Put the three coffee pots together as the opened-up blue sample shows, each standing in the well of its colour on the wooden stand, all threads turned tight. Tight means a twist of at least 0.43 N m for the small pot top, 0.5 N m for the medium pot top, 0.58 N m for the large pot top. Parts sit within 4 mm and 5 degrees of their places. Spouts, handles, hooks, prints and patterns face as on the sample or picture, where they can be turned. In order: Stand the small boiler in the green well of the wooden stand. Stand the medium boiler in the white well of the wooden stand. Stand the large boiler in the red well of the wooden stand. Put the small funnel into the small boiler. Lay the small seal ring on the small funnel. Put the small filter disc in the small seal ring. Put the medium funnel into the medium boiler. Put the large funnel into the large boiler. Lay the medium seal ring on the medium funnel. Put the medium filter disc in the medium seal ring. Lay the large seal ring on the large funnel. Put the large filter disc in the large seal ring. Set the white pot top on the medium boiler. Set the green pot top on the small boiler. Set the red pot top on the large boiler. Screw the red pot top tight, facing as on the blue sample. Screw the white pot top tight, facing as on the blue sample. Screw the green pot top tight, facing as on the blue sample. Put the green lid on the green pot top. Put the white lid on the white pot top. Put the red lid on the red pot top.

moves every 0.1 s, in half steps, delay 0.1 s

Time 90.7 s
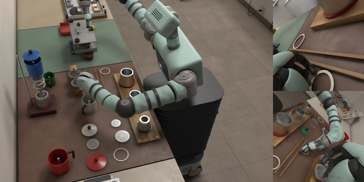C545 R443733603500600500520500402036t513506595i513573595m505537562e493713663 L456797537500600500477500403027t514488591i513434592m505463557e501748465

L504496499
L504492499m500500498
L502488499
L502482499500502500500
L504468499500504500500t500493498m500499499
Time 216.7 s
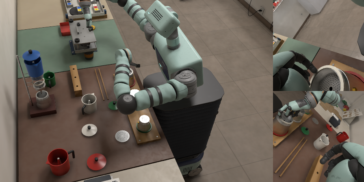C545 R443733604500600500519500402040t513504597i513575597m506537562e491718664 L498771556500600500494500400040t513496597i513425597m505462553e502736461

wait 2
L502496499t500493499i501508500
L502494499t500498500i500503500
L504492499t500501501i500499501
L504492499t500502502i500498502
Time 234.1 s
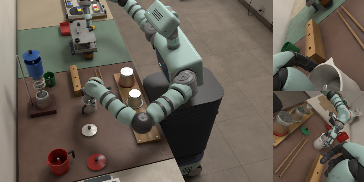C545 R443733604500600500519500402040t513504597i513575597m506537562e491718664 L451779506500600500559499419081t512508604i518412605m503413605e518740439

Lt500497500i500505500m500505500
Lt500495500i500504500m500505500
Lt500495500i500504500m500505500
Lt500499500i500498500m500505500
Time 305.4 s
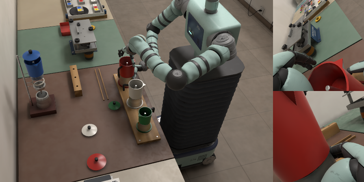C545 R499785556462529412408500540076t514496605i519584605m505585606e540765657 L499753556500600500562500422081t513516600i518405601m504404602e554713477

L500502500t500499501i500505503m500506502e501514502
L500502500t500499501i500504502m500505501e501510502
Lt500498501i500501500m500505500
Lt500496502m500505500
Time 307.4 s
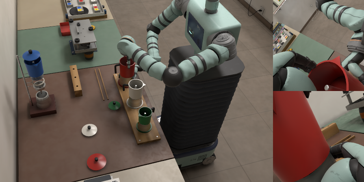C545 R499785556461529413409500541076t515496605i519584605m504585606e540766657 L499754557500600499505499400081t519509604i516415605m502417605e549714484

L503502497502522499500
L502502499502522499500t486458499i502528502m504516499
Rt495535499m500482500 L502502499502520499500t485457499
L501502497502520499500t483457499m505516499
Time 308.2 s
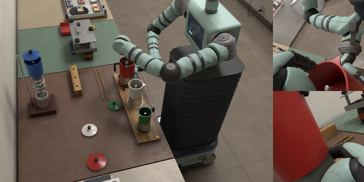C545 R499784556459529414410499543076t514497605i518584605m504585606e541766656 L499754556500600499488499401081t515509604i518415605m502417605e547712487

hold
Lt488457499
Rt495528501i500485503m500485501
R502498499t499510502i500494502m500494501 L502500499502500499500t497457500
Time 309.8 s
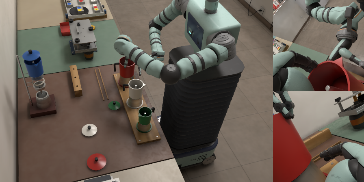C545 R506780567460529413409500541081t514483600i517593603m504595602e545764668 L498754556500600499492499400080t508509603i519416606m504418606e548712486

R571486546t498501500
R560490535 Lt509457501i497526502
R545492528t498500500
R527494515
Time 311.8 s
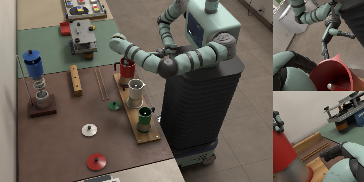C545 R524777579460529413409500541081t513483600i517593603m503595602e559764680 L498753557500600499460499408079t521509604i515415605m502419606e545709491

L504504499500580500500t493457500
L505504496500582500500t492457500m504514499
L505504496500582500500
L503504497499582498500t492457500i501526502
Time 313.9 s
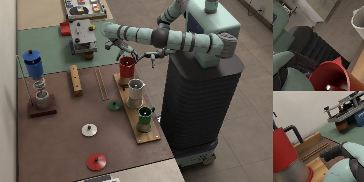C545 R524778579460529413409500541081t513483600i517593603m503595602e559764680 L498752556500600500400500505081t511514601i517409604m503410605e537694527

L504460499t501503499i501494496m501493496
L504454499t501500500i500499498m500499499
L506458498t501500500
L506474498
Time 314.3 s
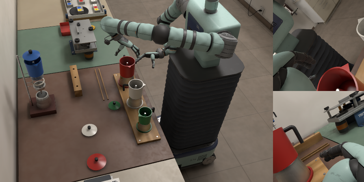C545 R524778579460529413409500541081t513483600i517593603m503595602e559764680 L498743557500600500400500505081t512518599i518402599m503401600e538689527

Lm500501500
hold
hold
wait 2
L507498497
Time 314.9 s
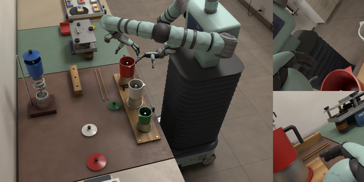C545 R524778579460529413409500541081t513483600i517593603m503595602e559764680 L498741556500600500400500505081t512519599i517403599m503402601e538687527

hold
hold
hold
B500503500
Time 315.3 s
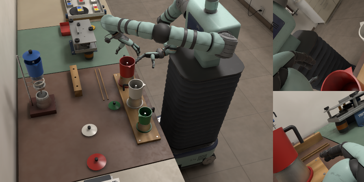C545 R524778579460529413409500541081t513483600i517593603m503595602e559764680 L499742556500600500400500505081t512519599i517403599m503402601e538687526

B499513500
B499527500
B499541499
B498550499
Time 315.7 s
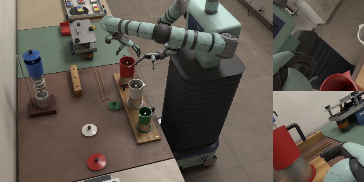C545 R525778575460528413409500541081t513483600i517593603m503595602e561764674 L500742553500600499400500505081t512519599i517403599m503402601e540687520

B497556500
B498556500
B498551499
B498542500
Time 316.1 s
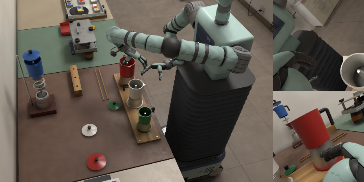C545 R534777550460529413409499542081t513483600i517593603m503595602e568764652 L509741527500600500400500505081t512519599i517403599m503402601e547687498

B499530500
B499516500
hold
hold
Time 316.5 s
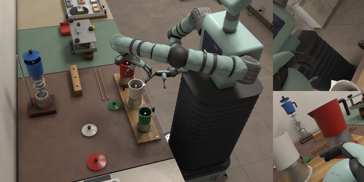C545 R538777537460529413409499542081t513483600i517593603m503595602e573764639 L513742514500600501400500505081t512519599i517403599m503402601e552687486

hold
hold
hold
hold
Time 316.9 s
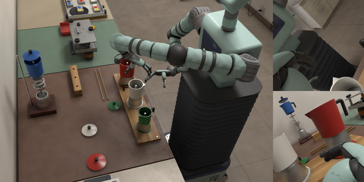C545 R538778539460529413409500542081t513483600i517593603m503595602e573764639 L513742516500600500400500505081t512519599i517403599m503402601e552687486

hold
hold
R501498502t500501501i500502499m500499501 L503498501500498500500t500499500i500499500
R493500503494498502500t500504502i500497501m500499500 L504498499500484500500t500498501
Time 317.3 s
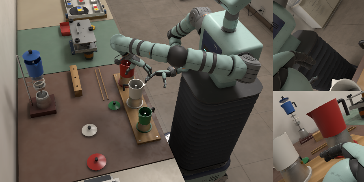C545 R538778538460529413409500542081t513483600i517593603m503595602e573764639 L513742515500600500400500505081t512519599i517403599m503402601e552687486

R485502506491496504500t500509503i500493503m500497501 L503500497500470500500t500491503i500504502m500503501
R489502504t500503501i501499500m500497501 L503502497500464500500t500498501i500502501m500501500
R498500501498500501500t500505502i500498501 L504502499500462500500t500492503i500507503m500503501
Rt500511503i500494502m500496501 L504502499500462500500t500503499i500500501m500500501
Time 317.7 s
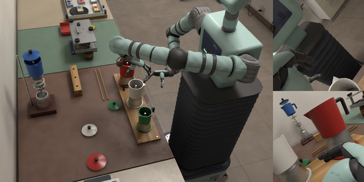C545 R536778540461524411408500540081t513489602i517587605m503593603e571762641 L513742516500600500401500486081t512513601i517405600m503404601e552689481

Rt501500500i500501500m500501500 L502502499502462499500t500498500i500502501m500501500
R502496499t500497499i500504499m500499501 L502502499501462502500t500505498i500498499m500500501
L501502497500464500500
L501502497502464499500
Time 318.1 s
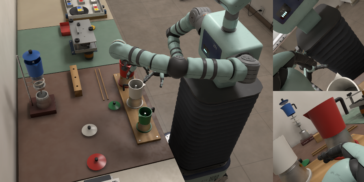C545 R536778540461524411408500540081t513492603i518587605m503592604e571762641 L512743516500600499409499458081t512513601i517406602m503405602e552692473

L502502499500462500500
L504502499500462500500
L502502499502462499500
L501502497500464500500
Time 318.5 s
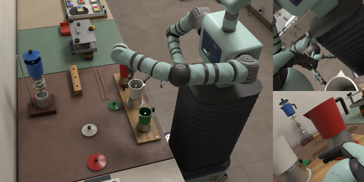C545 R536778540461524411408500540081t513489603i518589604m503590605e571762641 L512744516500600499425500434081t512517600i517405601m503405602e553696464

L502504499500464500500
L502504499503462501500
L502502499501462502500
L502502499500464500500
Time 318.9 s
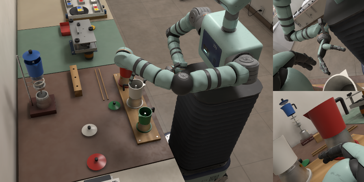C545 R536778540461524411408500540081t512489603i518589604m503590605e571762641 L512746516500600500447500415081t512517600i517405601m503405602e556700456

L502504499502464499500
L500502500500462500500
L500502500500462500500
L502502499500464500500
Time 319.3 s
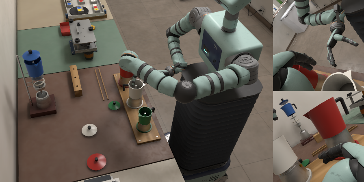C545 R536778540461524411408500540081t512489603i518589604m503590605e571762641 L511747516500600500473500404081t512517600i517405601m503405602e559703449

L502502499502464499500
L502502499502464499500e512518480
L502502499500462500500
L502500499500462500500
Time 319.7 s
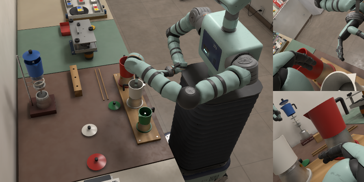C545 R536778540461524411408500540081t512489603i518589604m503590605e571762641 L511748516500600500501500400081t512517600i517405601m503405602e562706443

L502500499500466500500
L503500501501480502500
L502498499
hold
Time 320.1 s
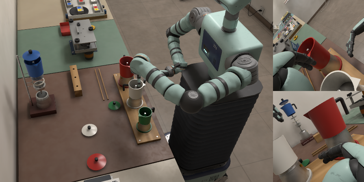C545 R536778540461524411408500540081t512489603i518589604m503590605e571762641 L511749516500600500524500403081t512517600i517405601m503405602e564707440

hold
hold
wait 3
L501498502
hold
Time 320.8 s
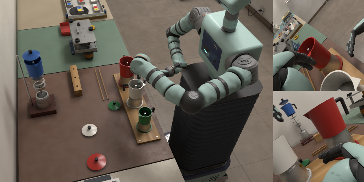C545 R536778540461524411408500540081t512489603i518589604m503590605e571762641 L511749516500600500524500403081t512517600i517405601m503405602e564707440

L502496499
hold
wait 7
R487502488 L496498489488502496500
R470506477 L488496475474508493500
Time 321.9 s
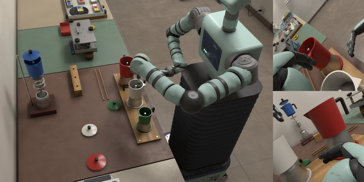C545 R536778540461524411408500540081t512489603i518589604m503590605e571762641 L511748516500600500524500403081t512517600i517405601m503405602e564707440

R454508468 L484494463469510492500
R442510460 L481494456470510494500
R436512451 L477492447471508496500
R437514443 L475494441471508496500
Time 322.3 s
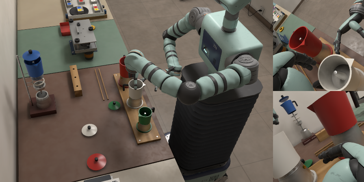C545 R525781533461524411408500540081t512489603i518589604m503590605e564763634 L507748508504598479517479404081t512517600i517405601m503405602e561699445

R450514442 L477504445471510496500
R465512447 L481518456473508497500
R479508457 L491530476484504498500
R488506468 L499536492
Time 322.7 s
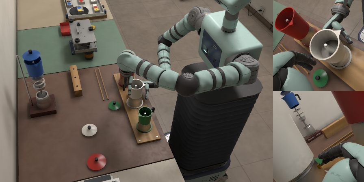C545 R513784520461524411408500540081t512489603i518589604m503590605e556765621 L501750495505591459511459410081t512517600i517405601m503405602e558694451

R495502482 L504522499
L504506500
R502496499
Rt500509502i500497501m500497500
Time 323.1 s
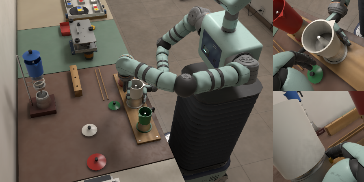C545 R512786516461524411408500540081t512489603i518589604m503590605e555766617 L501755494505590457510456411081t512517600i517405601m503405602e558696451

Rt500511502i500495501m500495500
Rt500510502i500495501
Rt500507501i500501500m500494501
Rt500505500i500503499m500494500
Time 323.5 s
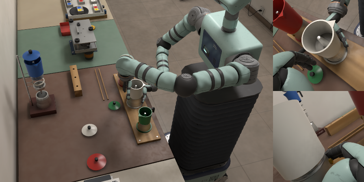C545 R511785516461524411408500540075t512498604i517584606m503586605e555766617 L501755494505590457510456411081t512517600i517405601m503405602e558696451

Ri500504499m500494500
Rt500498500m500495500
Rt500506501i500497501m500498501
Rt501522499i500486503m500492500
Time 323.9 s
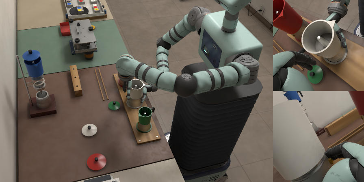C545 R511785516461524411408500540071t513500605i518586605m503581605e555766617 L501755494505590457510456411081t512517600i517405601m503405602e558696451

Rt502537494i499476503m500487499
Rt503540492i499476502m500484499
Rt502539491i499477501m500483498
Rt502539491
R503500501
R503502501t502540491i500480501
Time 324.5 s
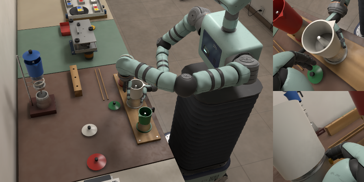C545 R511785516461524411408500540063t513504605i517579607m503580605e555766617 L501755494505590457510456411081t512517600i517405601m503405602e558696451

R503504501 L503496501
R503506501
hold
hold
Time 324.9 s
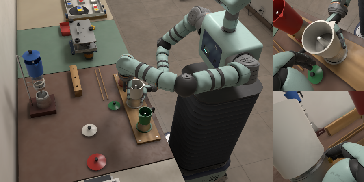C545 R511786516461524411408499540063t515504605i519579607m504580605e555766617 L501755494505590457510456411081t512517600i517405601m503405602e558696452

hold
hold
L500498500
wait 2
L492496514
L484496532
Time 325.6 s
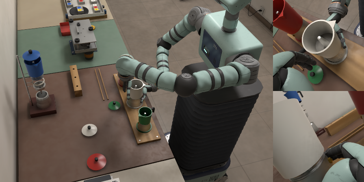C545 R511786516461524411408499540063t515504605i519579607m504580605e555766617 L501755494505590457510456411081t512517600i517405601m503405602e557696452

L487498554
Rt499540491i498480501m500484499 L496498572
L514498576
L535498570
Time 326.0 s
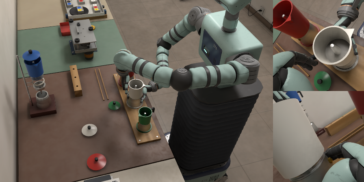C545 R511786516461524411408499540063t515504605i519579607m504580605e555766617 L498755505506590456510456411081t512517600i517407602m503405602e554697462

L555498554i501497499
L567498534
L575498516i502496499
L577498500i502497499
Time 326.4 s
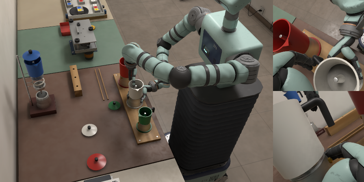C545 R511786516461524411408500540063t515504605i519579607m504580605e555766616 L509756518505590456510456411081t512517600i517406601m503405602e554696462

L574498480
L566498460
L553498441i501502500
L534498427i501503501
